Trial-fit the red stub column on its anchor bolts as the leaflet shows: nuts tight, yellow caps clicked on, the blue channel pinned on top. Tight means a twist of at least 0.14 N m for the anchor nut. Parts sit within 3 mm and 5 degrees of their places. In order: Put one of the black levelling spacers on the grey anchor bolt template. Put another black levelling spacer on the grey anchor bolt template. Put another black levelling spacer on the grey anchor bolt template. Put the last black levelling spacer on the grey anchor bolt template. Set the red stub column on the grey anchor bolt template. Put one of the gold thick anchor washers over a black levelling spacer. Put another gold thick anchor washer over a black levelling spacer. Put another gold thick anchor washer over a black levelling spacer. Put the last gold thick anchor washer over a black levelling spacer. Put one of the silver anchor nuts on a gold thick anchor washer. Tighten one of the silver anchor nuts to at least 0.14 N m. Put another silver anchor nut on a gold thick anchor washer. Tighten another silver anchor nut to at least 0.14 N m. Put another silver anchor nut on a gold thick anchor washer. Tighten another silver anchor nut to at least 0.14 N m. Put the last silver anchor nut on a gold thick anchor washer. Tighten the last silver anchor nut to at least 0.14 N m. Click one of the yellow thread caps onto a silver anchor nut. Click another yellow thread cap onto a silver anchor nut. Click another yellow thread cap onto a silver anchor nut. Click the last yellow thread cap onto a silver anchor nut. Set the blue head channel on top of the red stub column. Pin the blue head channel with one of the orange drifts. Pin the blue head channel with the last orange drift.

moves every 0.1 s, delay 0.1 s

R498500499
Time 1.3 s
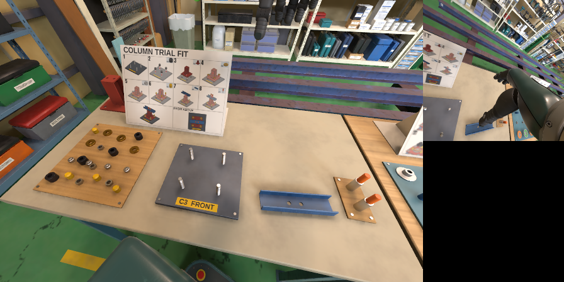C548 R523515330500600500552500585096t515488623i521606624m504606625r487607622l472604602e571490255 E532548

R498498499
R499494500e500495501
R499489500e500490501
R498485499e501485501
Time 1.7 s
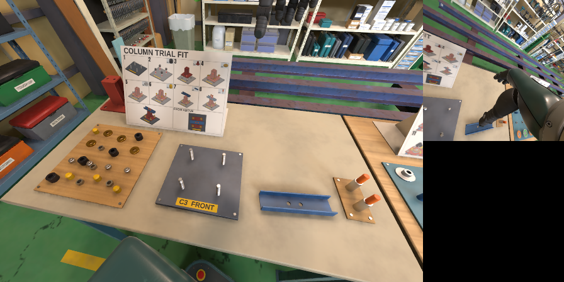C548 R523515330500600500552500585096t515488623i521606624m504606625r487607622l472604602e571491255 E532548

R498481499e500481500
R499476500e499479500
R499474500e498479500
R498476499e499480501
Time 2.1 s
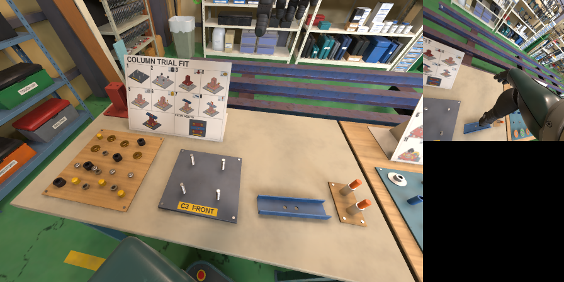C548 R524514330500600500552500585096t515488623i521606624m504606625r487607622l472604602e571491255 E532548

R498479499e500480501
R498480499e500480501
R498481499e501480501
R498479499e500479500
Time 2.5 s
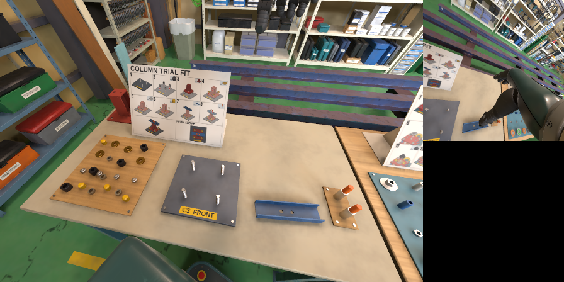C548 R523514329500600500552500585096t515488623i521606624m504606625r487607622l472604602e570491255 E532548

R499479500e500480500
R499480500e500481501
R498480500e500481501
R498480499e500480501
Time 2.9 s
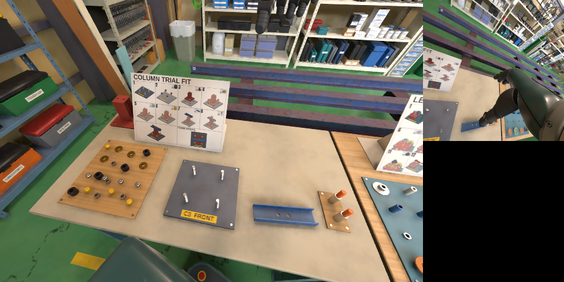C548 R524514330500600500552500585096t515488623i521606624m504606625r487607622l472604602e570491255 E532548

R498480499e501480501
R499479499e501480501
R499479499e500480500
R498480499e500480500
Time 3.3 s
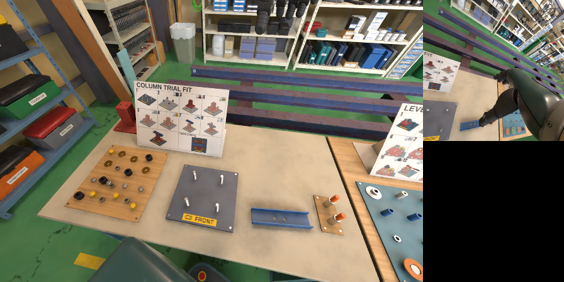C548 R524514329500600500552500585096t515488623i521606624m504606625r487607622l472604602e571491255 E532548

R498480500e500480501
R498479500e500480501
R498480500e500480501
R498479499e500480501
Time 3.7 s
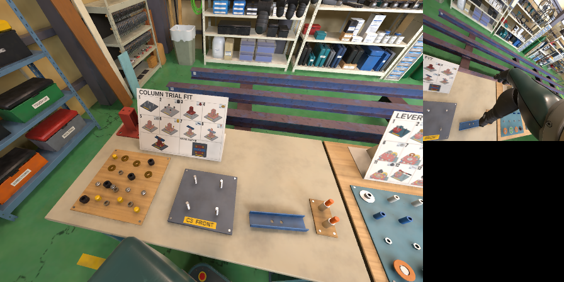C548 R523514330500600500552500585096t515488623i521606624m504606625r487607622l472604602e570491255 E532548

R498480499e501480501
R498484499e502481501
R499489499e503485501
R499494500e501492501
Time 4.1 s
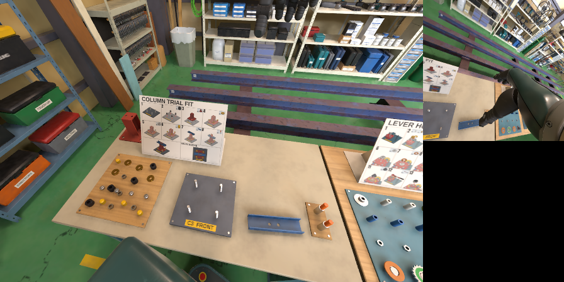C548 R523515329500600500552500585096t515488623i521606624m504606625r487607622l472604602e571491255 E532548

hold
hold
hold
hold
B499502502
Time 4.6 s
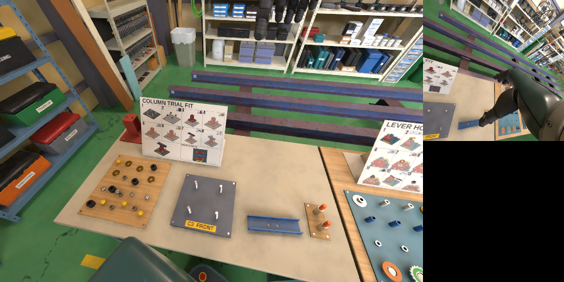C548 R524516330500600500552500585096t515488623i521606624m504606625r487607622l472604602e571490255 E532548

R498499499 B496509506
B492519512
B487529519
B483537526
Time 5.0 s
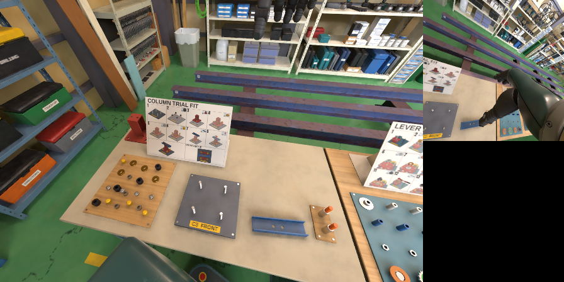C548 R523516330499600500552500585096t515488623i521606624m504606625r487607622l472604602e571490255 E532548

B479545531
B477550534
B475554537
B473557539
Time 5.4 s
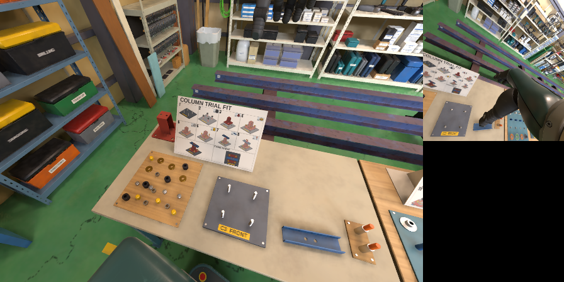C548 R523515329500600500552500585096t515488623i521606624m504606625r487607622l472604602e574490253 E532548

B472559540
B472558540
B474556539
B476552536
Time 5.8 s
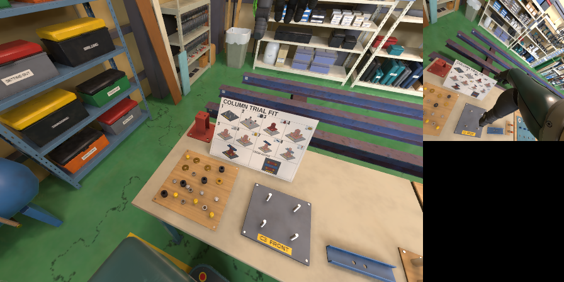C548 R523515329500600500552500585096t515488623i521606624m504606625r487607622l472604602e575490253 E532548

B478547532
B481541528
B485533523
B490524517
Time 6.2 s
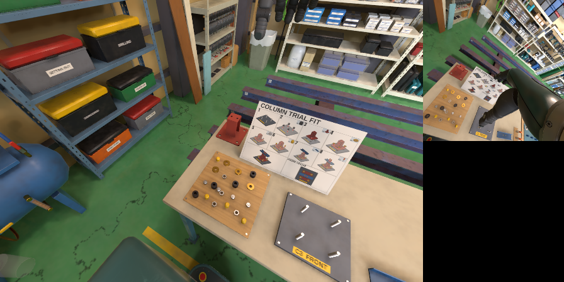C548 R524515330500600500552500585096t515488623i521606624m504606625r487607622l472604602e574490254 E532548

B494514510
hold
hold
hold
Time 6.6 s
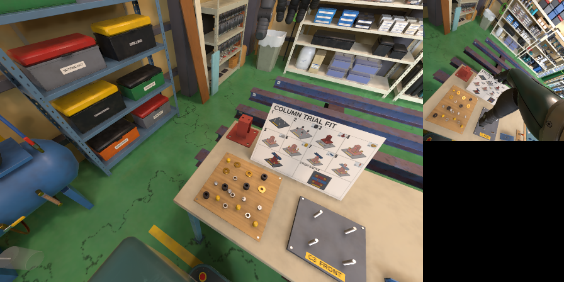C548 R524516330500600500552500585096t515488623i521606624m504606625r487607622l472604602e572491255 E532548

hold
hold
hold
hold
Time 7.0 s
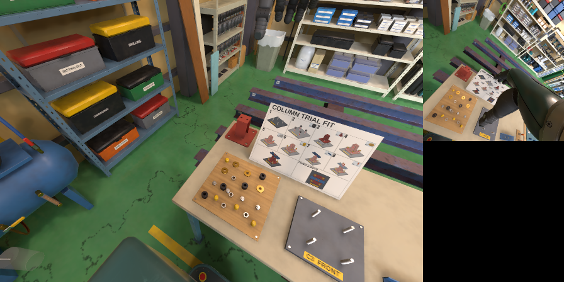C548 R523515329500600500552500585096t515488623i521606624m504606625r487607622l472604602e571490255 E532548

hold
R499500499
hold
R496501500501500501500
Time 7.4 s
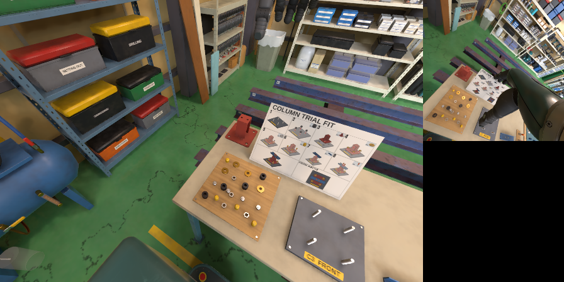C548 R523516329500600500552500585096t515488623i521606624m504606625r487607622l472604602e571490255 E532548

R492503502501501504500
R489505503502501507500e501501501
R485507504502502510500e501500499
R481508504502503513500e502501500
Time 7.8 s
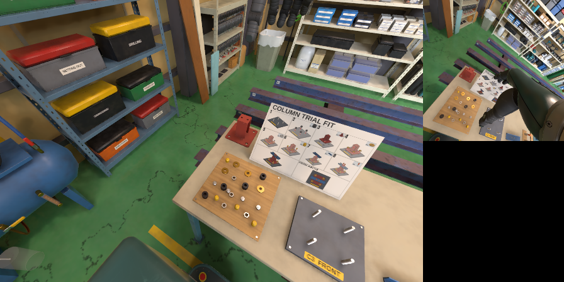C548 R520517331492600502553502585096t515488623i521606624m504606625r487607622l472604602e571491255 E532548

R478510505503504516500e503503501
R475511506503505519500e504503501
R471511505502506522500e504503501
R468511504500507525500e505503501
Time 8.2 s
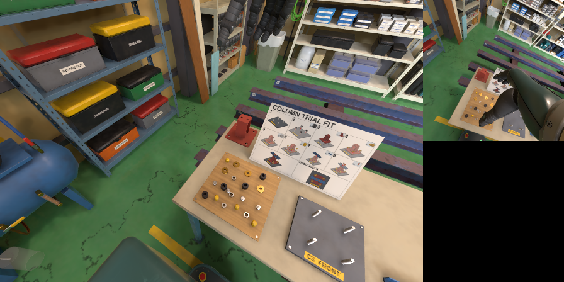C548 R510521333467594507557514581096t515488623i521606624m504606625r487607622l472604602e572491255 E532548

R466510503499509528500e505504501
R466508502497511532500e506505501
R465506501495513535500e507505501
R466503501492515537500e506505501
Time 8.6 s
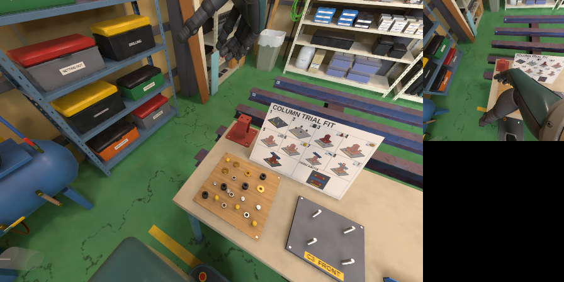C548 R494525335431572512556542572096t515488623i521606624m504606625r487607622l472604602e574493255 E532548

R468500501489517539500e506505501
R471498501485519541500e507506501
R475497501481520543500e508507502
R479498503476520546500e510511505
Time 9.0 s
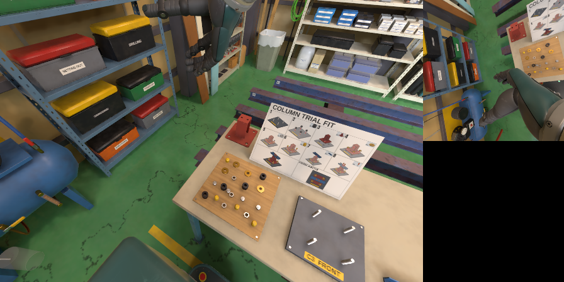C548 R480523336407525525535581547096t515488623i521606624m504606625r487607622l472604602e576494256 E532548

R484500504470521550500
R490504507464522552500
R494510509457522554500
R497519510451520555500
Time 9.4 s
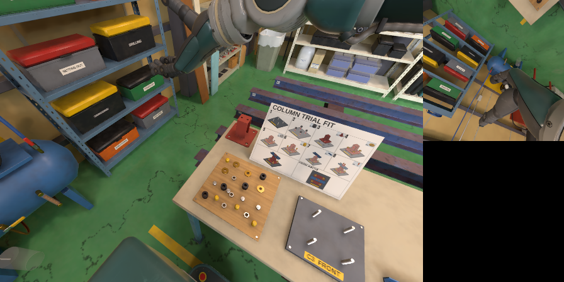C548 R475522340421477556471596499096t515488623i521606624m504606625r487607622l472604602e581500259 E532548

R501528510448517554500
R504534509447516552500
R506540508445516549500
R507545505445516547500
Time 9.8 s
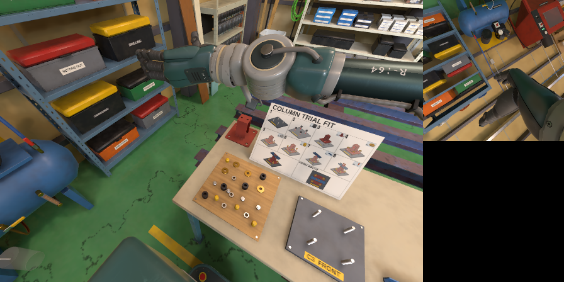C548 R478535346459489591411526463096t515488623i521606624m504606625r487607622l472604602e588520268 E532548

R507550502445516544500e509559511
R505555498445516541500e506556507
R503557492446516538500e505556503
R501558486447516535500e501556500
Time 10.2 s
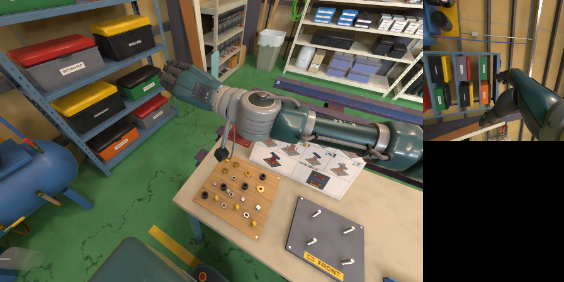C548 R481560346471546584416446500096t515488623i521606624m504606625r487607622l472604602e592545273 E532548

R499557481449516532500e500550497
R497555476451515528500e499547494
R496551473455515524500e497544492
R504552479461516516500e498540489
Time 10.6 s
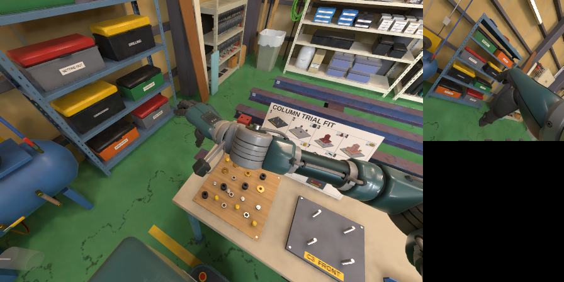C548 R481585336456579542453440564096t515488623i521606624m504606625r487607622l472604602e592568272 E532548

R525560496470517502500e501536485
R547567511480516487500e504530482
R557566514487512480500e505523481
R554558508490508479500e505518483
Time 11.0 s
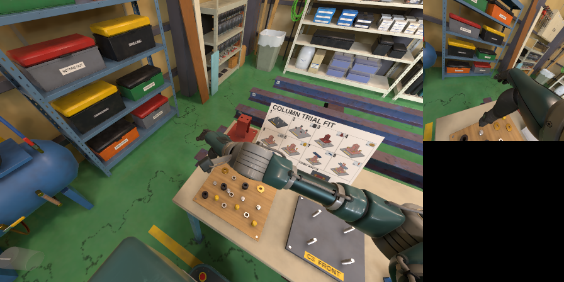C548 R496612334465592518472472592096t515488623i521606624m504606625r487607622l472604602e592584266 E532548

R547549502490505481500e504515486
R540541498491504484500e503512488
R532533496492503487500e502509490
R525525495494501490500e502507492
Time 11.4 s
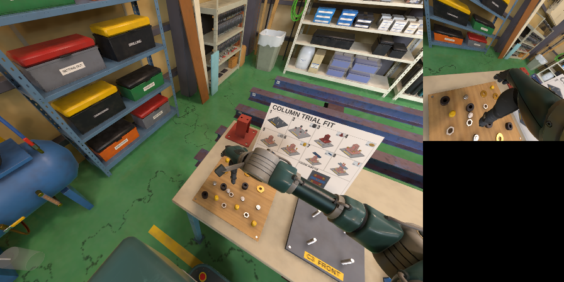C548 R517633335491599506475492597096t515488623i521606624m504606625r487607622l472604602e594591259 E532548

R517517495495500493500e502505494
R509510497497500496500
R502504499499501498500
hold
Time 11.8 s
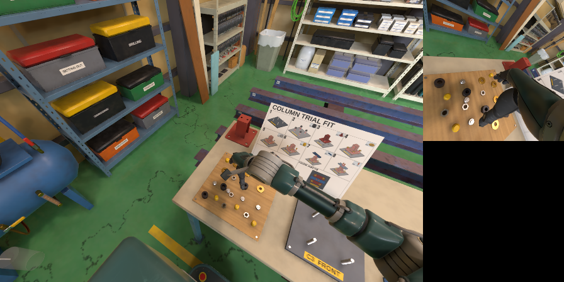C548 R524640333499600500475500597096t515488623i521606624m504606625r487607622l472604602e595593256 E532548

R498499499
hold
hold
hold
R498499500
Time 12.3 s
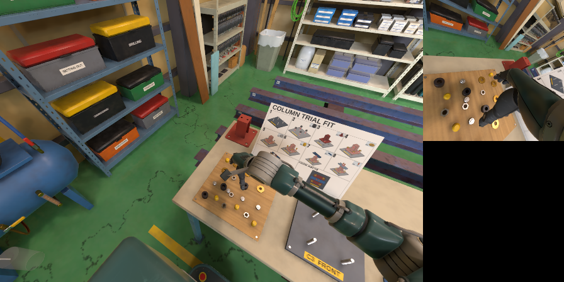C548 R524640333500600500476500597096t515488623i521606624m504606625r487607622l472604602e595594256 E532548

R497499500
hold
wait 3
Ri501500500r500494501l500499501
Ri502500500m501500500r500467498l502482507
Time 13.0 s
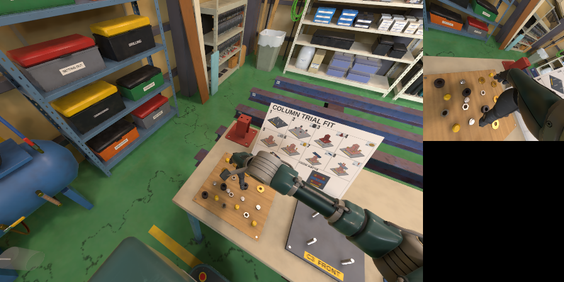C548 R523640333500600500476500597096t515488623i521606624m504606625r487607622l472604602e594594256 E532548

Rm502500500r502439474l505451500
Ri502500500r502445453l507438474
Rr505471452l505458454
Rr502495473l503486462
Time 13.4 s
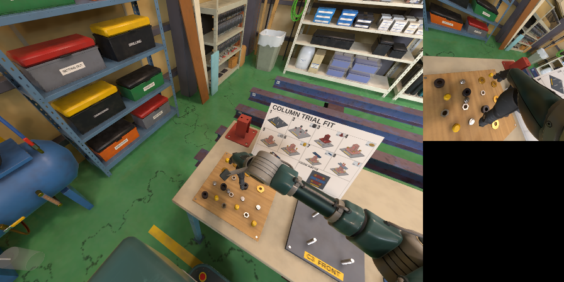C548 R523640333500600500476500597096t515488623i524605624m506606625r490542586l477543591e594594256 E532548

Rr500499491l501500481
Rr500500495l501501493
R507503502t500505501i500492501m500495500l501500496
R523508509500503500500t500510501i500486501m500489500
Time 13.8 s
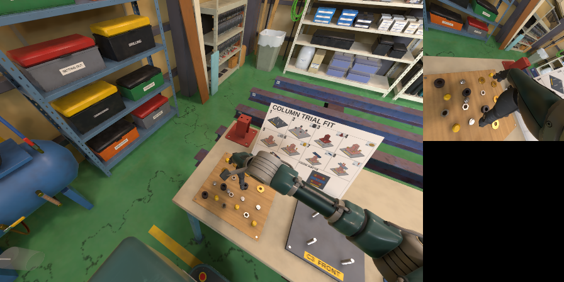C548 R524640333500600500476500597096t515488623i524605624m506606625r490540568l479539561e594594256 E532548

R537513514500506500500t500511501i500486500m500488500
R544516516500508500500t500513500i500489500m500488500
R545518517500510499500t500513500i500488500m500488500
R544520517500510499500t500512500i500487500m500488500
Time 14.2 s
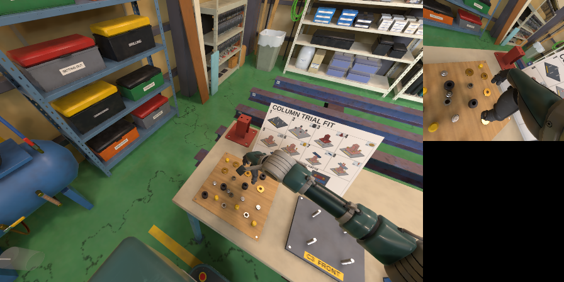C548 R540646339500600500485500599072t515503624i524587625m506591625r490540566l479539559e597593252 E532548

R539523515501509499500t500512500i500495500m500488500e502502495
R531528512501506500500t500504500i500496500m500495500
R519525507500504500500t500503500m500495500
R507514502t500503500
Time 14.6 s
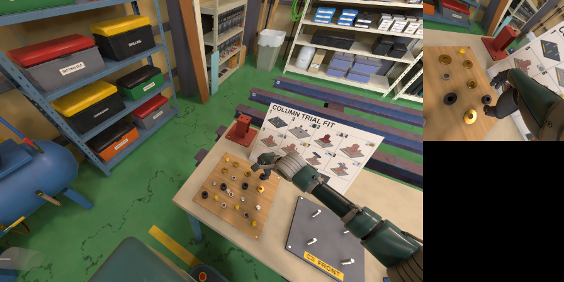C548 R556657346500600499497501600050t515514624i524578625m506579625r490540566l479539559e598595250 E532548

Rt500506499i500497499m500496499r500500499
R498499500501500499500t500501500i500499500m501499500
Rt500504500i500498500m500498500
Rt500499500i500501500m500501500
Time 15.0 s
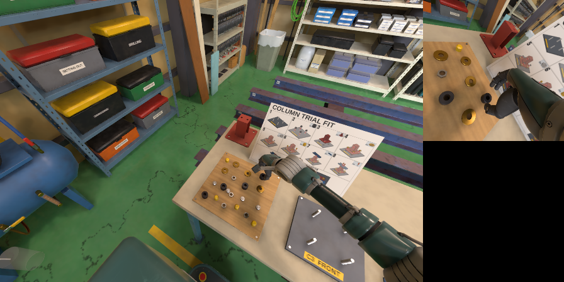C548 R557659346500600500498500600043t515518624i524576625m506576625r490540566l479539559e597596249 E532548

R500503500i500501500
R502511500m500501500
R502516499
R500516499
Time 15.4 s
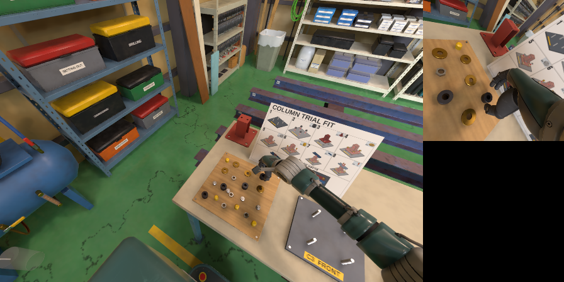C548 R558662346500600500498500600044t515517624i524576625m506577625r490540566l479539559e597597249 E532548

R499512500501501500500
R499509500
R499507499
hold
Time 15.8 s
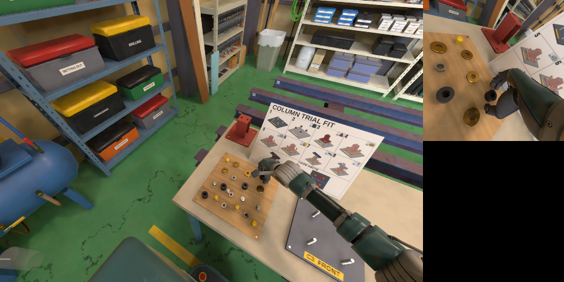C548 R558667346500600501498499600044t515517624i524576625m506577625r490540566l479539559e595600249 E532548

R498500500
hold
hold
Rt500505500i500495500m500495500
hold
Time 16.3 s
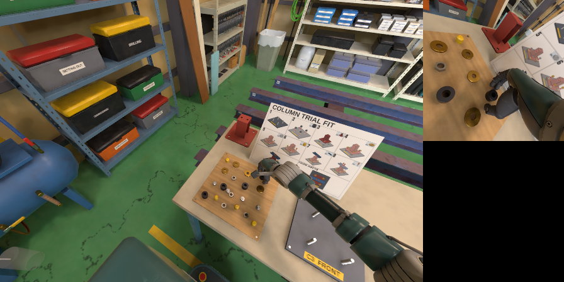C548 R558668346500600501498499600044t515517624i524576625m506577625r490540566l479539559e595600249 E532548

Ri500495500m500495500
Rt500503500i500495500m500495500
Rt500503500i500496500m500495500
Ri500495500m500495500
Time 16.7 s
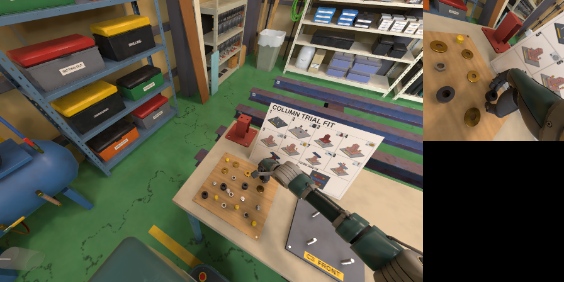C548 R558668346500600501498499600033t515522624i524570625m506570625r490540566l479539559e595600249 E532548

Rt500503500i500495500m500495500
Rt500503500i500495500m500495500
Rt500503500i500495500m500495500
Rt500501500i500495500m501500500
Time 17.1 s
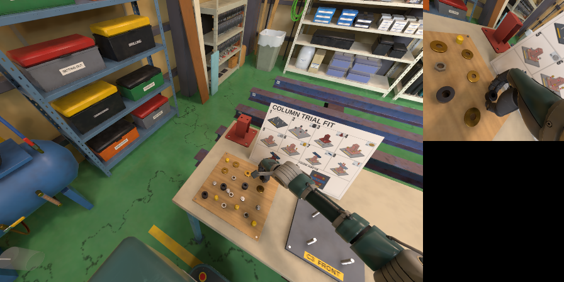C548 R558668346500600501498499600024t515525624i524564625m506564625r490540566l479539559e595600249 E532548

Ri500499500m500499500
Rt500506499i499499499m500497499l500500499
Rt500509498i499498498m500496498r500500497l500500497
Rt500507499i499498499
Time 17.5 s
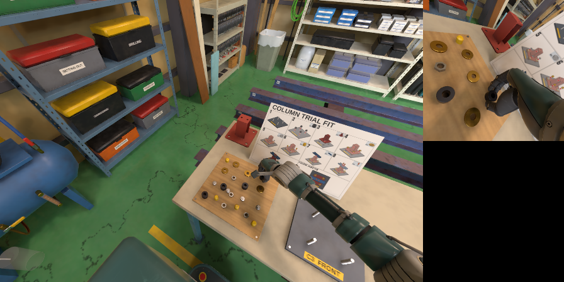C548 R558668346500600501498499600022t515526624i524562625m506563625r491540565l479539559e595600249 E532548

Rt500507498i499497499r500500497l501500497
Rr500500497l501501498
Rl500501498
Rt501507499i500496499r499500497l500500498
Rr499500497l500500498
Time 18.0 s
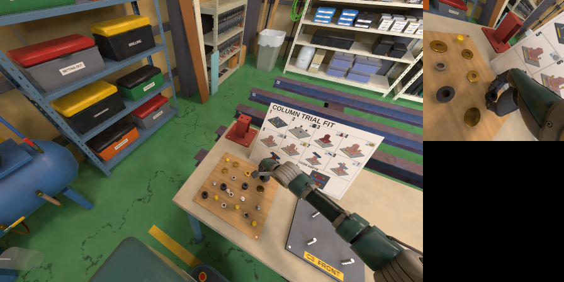C548 R558668346500600501498499600021t515527624i523563625m507563625r491540561l479540555e595600249 E532548

R499496500t501508499m499496499l500501498
R499490500r500501498l500501498
R502484497t500509498i499495499m500495499
R508479491t500509498m500494498r500501499l500501499
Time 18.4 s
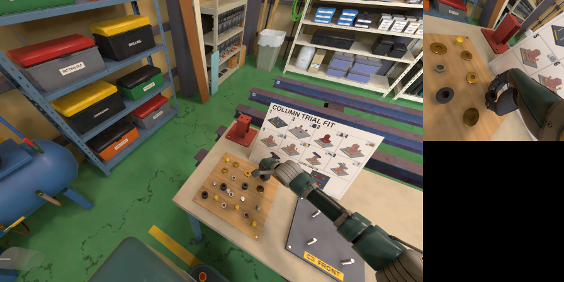C548 R558665346500600501498499600021t516527624i524562625m506563625r490540558l478541552e595600248 E532548

R516477483500501500500t500510498i499494499r500501499l500501499e519485485
R525477475500502500500t501511497e523483475
R533480469499503500500m500494498r500501499e524483468
R535483467499504500500r500501499e522484464
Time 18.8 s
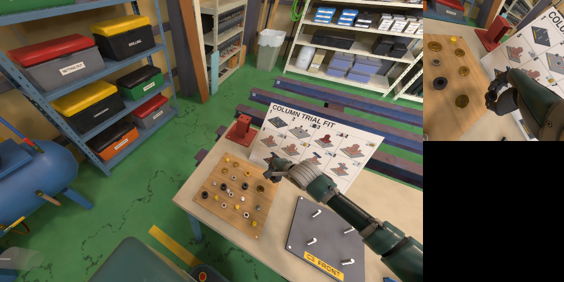C548 R567656338500600501501499600020t516527624i524562626m506562625r490541557l478542551e603594241 E532548

R535485467500504500500r500502499e519484463
R535487467500504500500e517483461
R536488467500504500500e515482461
R536489466500504500500
